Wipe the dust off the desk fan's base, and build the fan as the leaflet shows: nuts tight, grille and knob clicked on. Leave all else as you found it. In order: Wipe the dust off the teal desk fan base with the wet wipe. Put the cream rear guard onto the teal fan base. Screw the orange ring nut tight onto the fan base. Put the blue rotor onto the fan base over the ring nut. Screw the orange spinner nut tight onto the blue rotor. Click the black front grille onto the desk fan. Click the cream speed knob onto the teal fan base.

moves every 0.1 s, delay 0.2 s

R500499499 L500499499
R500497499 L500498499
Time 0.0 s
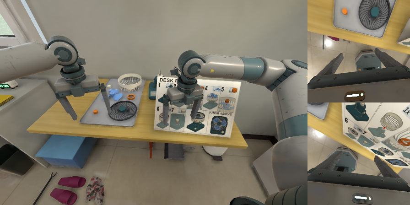C541 R530609343500600500596500528128e614552339 L434598342500600500596500528128e366541291 E483540

R500493499e499495501 L500494499e501496501
R500487499e499489501 L500487499e501489501
R500480499e499482501 L500480499e500482501
R500474499e499476501 L500474498e500476501
R500468499e499471501 L500468498e501471501
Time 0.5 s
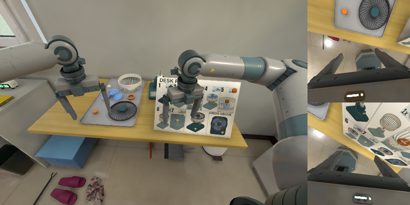C541 R530609343500600500596500528128e614552339 L434598342500600500596500528128e366541291 E483540

R500463499e498468501 L499463499e501468500
R499466499e498470501 L499466499e501471501
R499469498e498471501 L500469499e501472501
R499471498e499473501 L500471499e501473501
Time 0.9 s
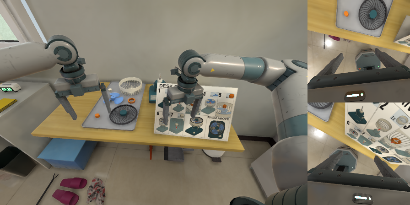C541 R530608343500600500596500528128e614552339 L434597342500600500596500528128e366541291 E483540

R500473498e499474501 L500473499e501474501
R500472499e499474501 L500472499e501474501
R500473499e499474501 L500473498e501475501
R500473499e499475501 L500473498e501476501
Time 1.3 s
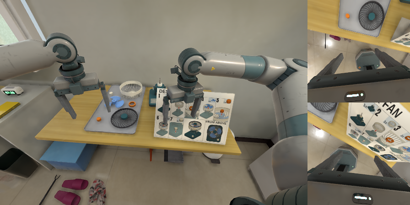C541 R530608343500600500596500528128e614551339 L434597342500600500596500528128e366540291 E483540

R500474499e499476501 L500474498e500477501
R500472499e499474501 L500472499e501474501
R500473499e499474501 L500473499e501474501
R500473498e499475501 L500473499e501474501
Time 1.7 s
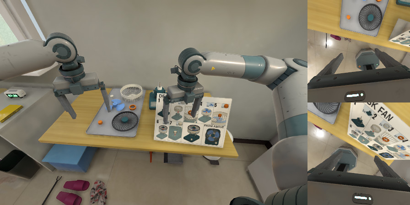C541 R530607343500600500596500528128e614551339 L434596341500600500596500528128e366540291 E483540

R500473498e499475501 L500473499e501475501
R500473499e499475501 L500473499e500476501
R499472499e499474501 L499472499e500474501
R499472499e499473501 L499472498e500473501
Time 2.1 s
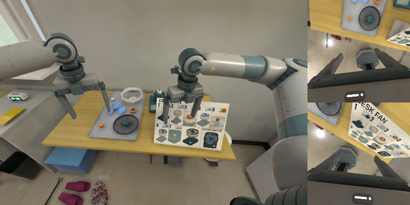C541 R530608343500600500596500528128e614551339 L434597342500600500596500528128e366540291 E483540

R499473498e499473501 L499474498e500473501
R500478498e499476501 L500478498e500477501
R500484498e499483501 L500484499e500485501
Le501491501
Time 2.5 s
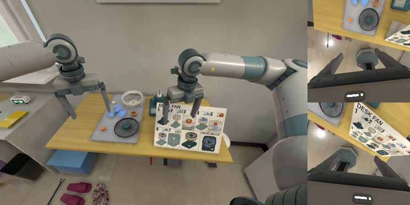C541 R530608343500600500596500528128e614552339 L434597341500600500596500528128e366541291 E483540

L500496499
hold
hold
R500498499
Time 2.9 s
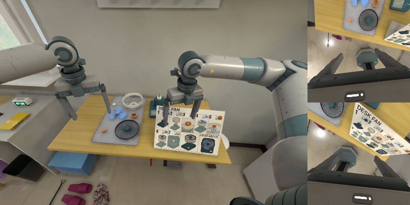C541 R530610343500600500596500528128e614553339 L434599342500600500596500528128e366541291 E483540

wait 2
B502499500
B508495499
B516490498
B523486497
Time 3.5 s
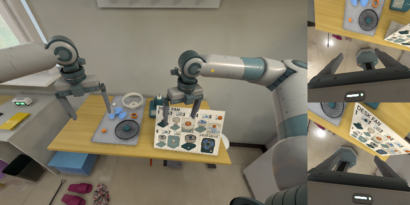C541 R530609343500600500596500528128e614552339 L434598342500600500596500528128e366541291 E483540

B529482495
B535478494
B541474494
B545472494
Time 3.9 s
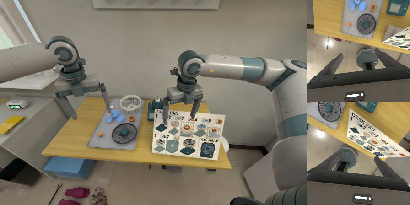C541 R530609344500600500596500528128e614553340 L434598342500600500596500528128e367541292 E483540

B548470493
B551468493
B553467492
B554467492
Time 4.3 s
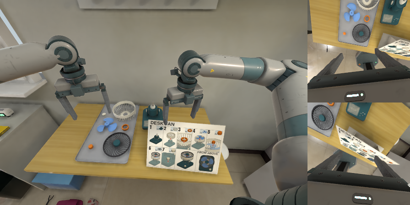C541 R530609344500600500596500528128e614552340 L434598342500600500596500528128e366541291 E483540

B553467492
B552468493
B549469493
B546471493
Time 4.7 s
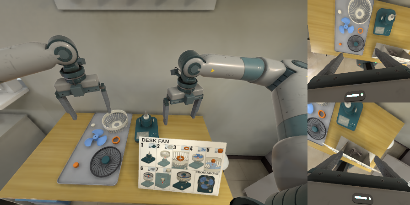C541 R530609343500600500596500528128e614552339 L434598341500600500596500528128e366541291 E483540

B541474494
B536477494
B531481495
B525485496
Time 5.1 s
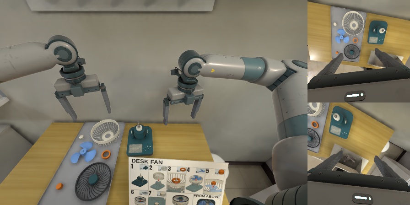C541 R530609343500600500596500528128e614552338 L434598341500600500596500528128e366541290 E483540

B518489498
B510494499
hold
hold
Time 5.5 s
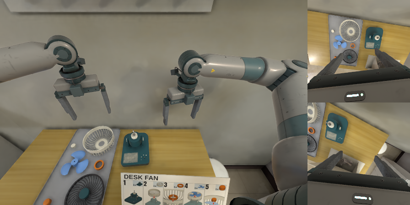C541 R530609343500600499596500528128e614552338 L434598341500600499596500528128e366541290 E483540

hold
hold
hold
hold
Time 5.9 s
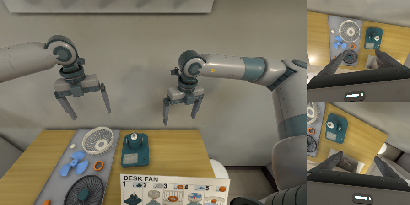C541 R530609343500600500596500528128e614552340 L434598341500600500596500528128e366541291 E483540

hold
hold
hold
E512511
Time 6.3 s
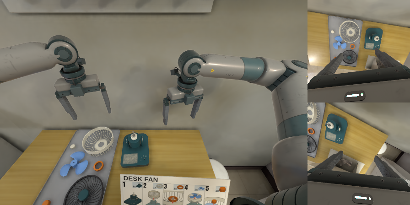C541 R530609343500600500596500528128e614552339 L434598341500600500596500528128e366541291 E483540

E537533
E566559
E581572
E575567
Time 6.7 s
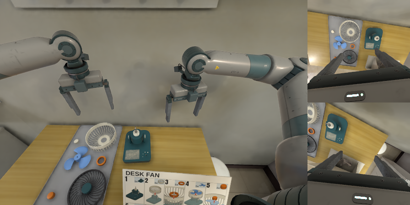C544 R535608342500600500597500523128e619551334 L440597345500600500597500523128e370540298 E486543

E549544
hold
hold
hold
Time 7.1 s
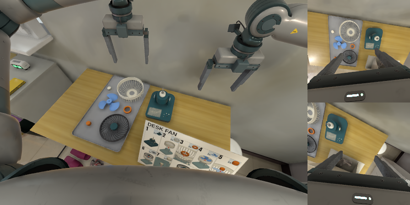C559 R568603329500600500600500492128e645546295 L478592361500600500600500492128e397534337 E504559

hold
hold
hold
R499499499500523500500 L494504501500498500500
R499499499500546500500 L488510503500495500500
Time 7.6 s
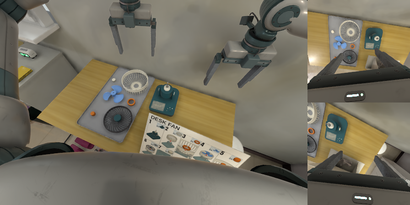C561 R571602327500600500599500489128e647545291 L482591362500600500599500489128e400534341 E506560

R499499499500564500500e500497500 L481523506500491500500
R499499499500571500500 L476535507500488500480
R499499499500574500500 L472546509500485500500
R499500499500575500500e499494500 L471553509500483500462
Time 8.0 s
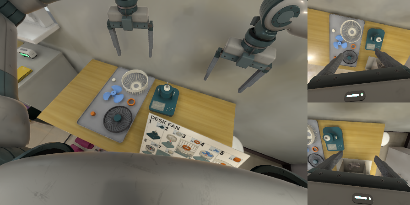C561 R571602327500600500583500444128e647545291 L478596363500600500600500495128e398536340 E506560

R499500499500575500500 L470557510501482500500
R499499499500574500500 L470559509501482500474
R499499499500574500500 L471559509501483500500e479530489
R500499499500574500500e498495501 L471559509500483500476
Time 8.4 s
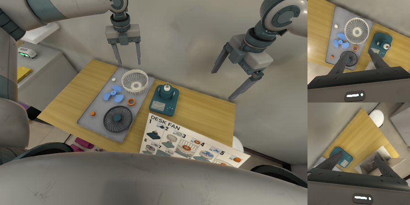C561 R571602327500600500515500401128e647543291 L469613367500600499599500514068e390545338 E506560

R500499499500575500500 L472559509500482500500
R499499498500572500500 L472559509500482500500
R496506494497556499500 L473561508501482500500
R492514489494538499494 L474560508501482500500
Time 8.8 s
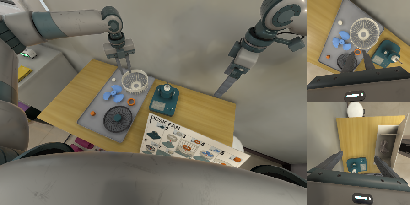C561 R571602327500600500437500422128e647542290 L460632370500600499594500533032e384554334 E506560

R486523483491525499500e489507515 L476557507501483500500
R483530479488521499497 L479552506501485500500
R481533476486520499500 L485542504501488500500
R480535475486521499496 L490530502501492500500
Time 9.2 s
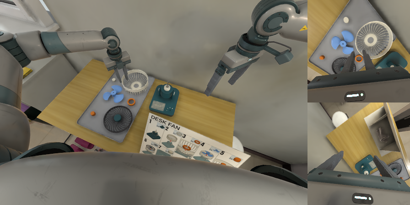C561 R568607324500600493409497458119e646543292 L452651373500600499586500551032e381565331 E506560

R479535475486521499500 L495517501501495500500
R479535475485521499496
R479534475485521499500
R479534475485521499497 L500500499
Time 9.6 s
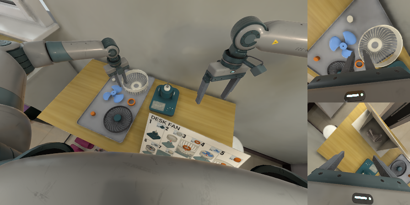C561 R562619316497597478402493481111e642548298 L449661374500600500581500559032e380571329 E506560

R479534475486521500500
R478535475486521500496
R477535475486521500500
R477536474486521499495
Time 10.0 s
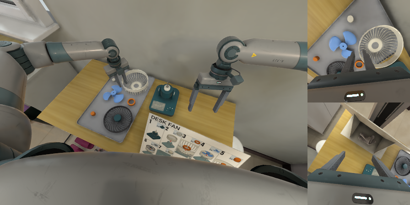C561 R555630309491592463400493505104e639557301 L449662374500600500580500559032e380571329 E506560

R476539472486520499500e493531501
R475543468487519499497
R475545466489516500500
R477545464492512500497
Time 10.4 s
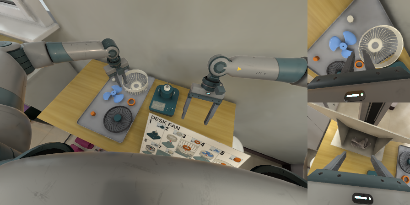C561 R548643300482586452404496529096e637567302 L449662374500600500580500559032e380572329 E506560

R480544463495508500500
R482542464
R485534469
R489526476
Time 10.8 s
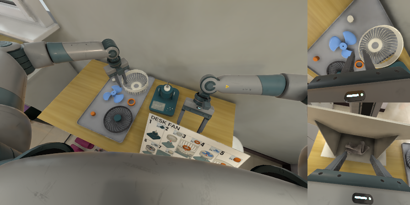C561 R540658289476581447409500542093e635579301 L449662374500600500580500559032e380572329 E506560

R494515485
hold
R499502497
hold
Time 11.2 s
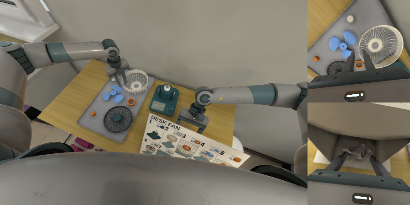C561 R537666282475581446409500542093e633586300 L449662374500600500580500559032e380572329 E506560

hold
hold
hold
R500499499
R500499498 L500498498
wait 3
R499505495500500500497
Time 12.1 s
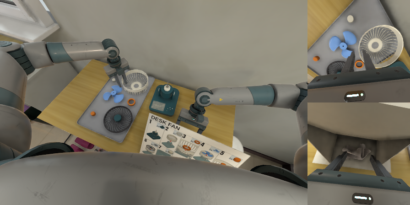C561 R537666282475581447409500542093e633587299 L449662374500600500580500559032e380572329 E506560

R497511491
R495518486e494511500
R494522483
R494523484
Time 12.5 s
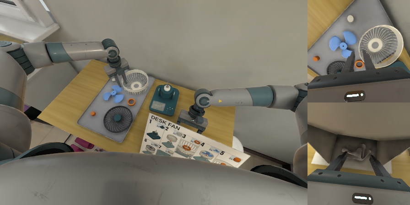C561 R536668280475581447409500542090e632588299 L449662374500600500580500559032e380571329 E506560

R494522486
R495520488
R496519490
R496517491
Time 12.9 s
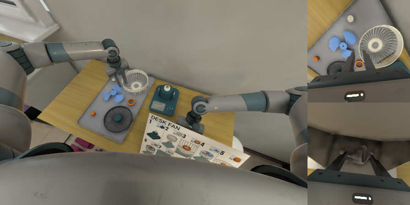C561 R534676276475581446409500542090e630593299 L449662374500600500580500559032e380571329 E506560

R497516492
R498511494
hold
hold
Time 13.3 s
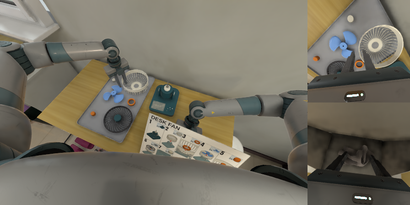C561 R533681273475581446409500542090e628597298 L449662374500600500580500559032e380571329 E506560

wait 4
R500500499500500500490
R500500499500500500490
R500500499500500500490
R500500499500500500490
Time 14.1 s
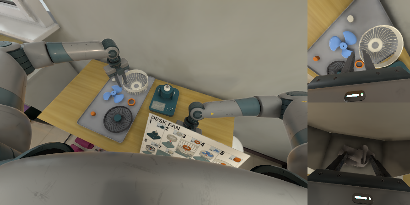C561 R533682273475581446409500542090e628598297 L449662374500600500580500559032e380572329 E506560

R500499499501500500490
R500499499501500500490
R500500499501500501490
R500500499500500501490
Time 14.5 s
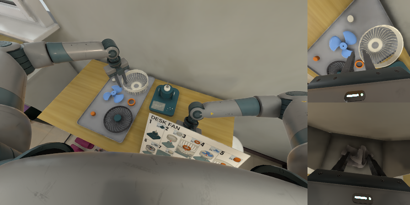C561 R533682273475581446409501542070e628598298 L449662374500600500580500559032e380572329 E506560

R500500499500500500490
R500500499500500500490
R500500499500500500490
R500500499500500500490
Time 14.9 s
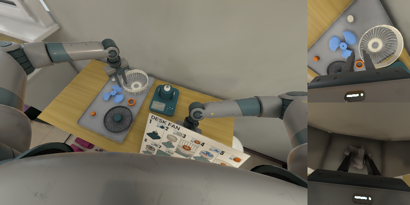C561 R533682273475581447409500542050e628598297 L449662374500600500580500559032e380572329 E506560

R500500499500500500490
R500500499500500500490
R500500499500500500490
R500500499500500500490
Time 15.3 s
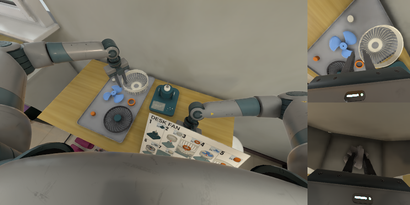C561 R533682273475581446409500542030e628598297 L449662374500600500580500559032e380572329 E506560

R500500499501500500490
R500500499501500500492
R500500499500500500495
hold
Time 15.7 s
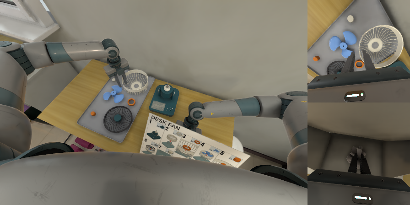C561 R533682273475581446409500542011e628598297 L449662374500600500580500559032e380572329 E506560

hold
hold
hold
hold
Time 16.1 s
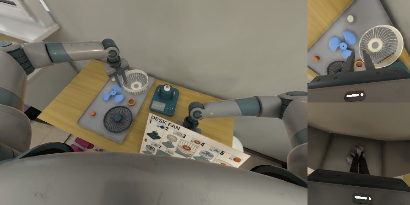C561 R533682273475581446409500542004e628598297 L449662374500600500580500559032e380572329 E506560

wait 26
R501499500
R502493503
R504485507
R506476512501500500500
R508470516
R511462523502500499500e510470508
R513456529503500499500e511464509
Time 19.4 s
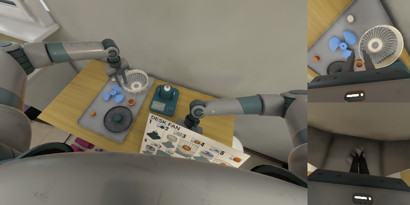C561 R534679274475581446409500542004e629596298 L449662374500600500580500559032e380572329 E506560

R514453535505500498500
R511453540506500497500
R504458546509501495500
R495466553512502494500
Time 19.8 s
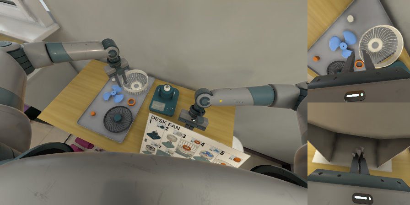C561 R537666284476583449410500543004e633585300 L449662374500600500580500559032e380571329 E506560

R484477559516502492500
R475486563519503490500e463477539
R469493564521503489500e454480542
R466497564522504489500e448483541
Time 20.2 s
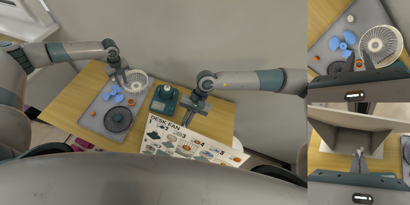C561 R537654300481590460410500544004e630575307 L449662374500600500580500559032e380571329 E506560

R465502563522503489500e445488538
R467508560521503490500e445493533
R473520548518503492500
R480531536513502494500
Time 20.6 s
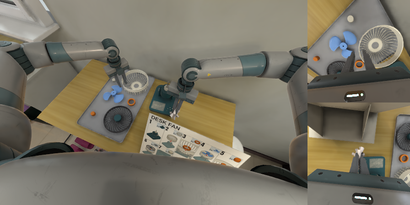C561 R527653321491598482412501547004e615569320 L449662374500600500580500559032e380571329 E506560

R489542520508501496500
R495547510
R499546502
R501541500
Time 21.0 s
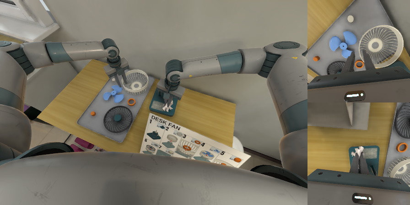C561 R520661334500600498413501550004e602572326 L449662374500600500580500559032e380571329 E506560

R501531499
R501522498e497513497
R500512499e498506499
Re499502500
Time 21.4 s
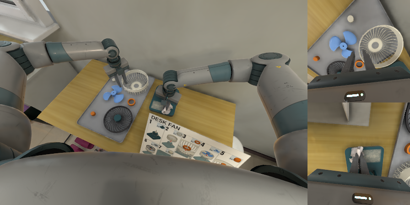C561 R519675335500600499413501550004e599581325 L449662374500600500580500559032e380571329 E506560

hold
hold
R493503499
R483503500
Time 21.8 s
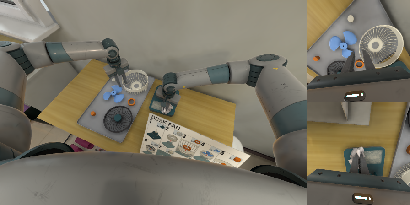C561 R519677336500600500413500550005e599582325 L449662374500600500580500559032e380571329 E506560

R473503503
R467503506
R462502509501500501490
R457502511
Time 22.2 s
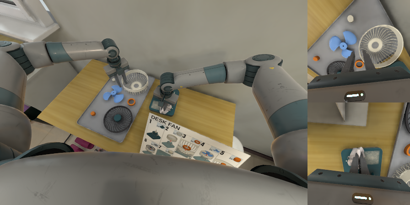C561 R515677336501600499413501550005e594583326 L449662374500600500580500559032e380571329 E506560

R455502513e462504508
R460502513
R466502518
R481503520
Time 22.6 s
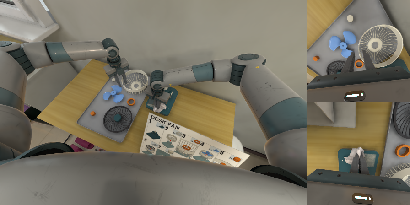C561 R505677339502600499414503550004e583584329 L449662374500600500580500559032e380571329 E506560

R499502519
R510502517
R522502509
R531502500
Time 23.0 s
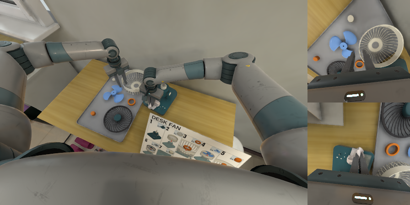C561 R497677345500600500413500550004e577584330 L449662374500600500580500559032e381571329 E506560

R537502492
R540502488
R541502486
R540502486
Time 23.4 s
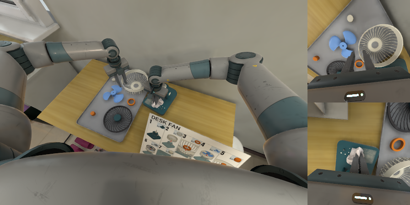C561 R504677347499600501413499550004e584583329 L449662374500600500581500559032e380571329 E506560

R537502487e530496491
R531502489
R522502492
hold
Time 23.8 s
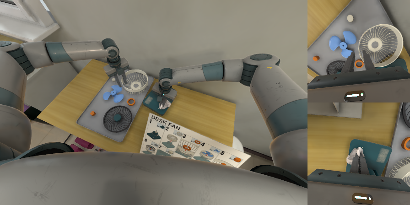C561 R516677343499600501413499550004e595582326 L449662374500600500581500559032e380571329 E506560

hold
hold
hold
R502494498
